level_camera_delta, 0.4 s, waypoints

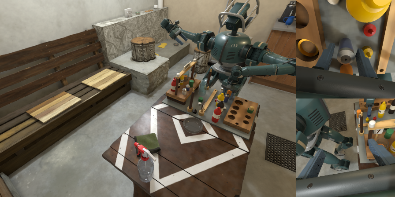R 278 444 1281, 72 56 -40, -49 0 -87, 92. L 559 726 906, 0 100 0, -62 0 78, 46. Base. Camera 784, -2 63 78, 100 3 0

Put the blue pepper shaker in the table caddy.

L500500500500500500481 B500500500
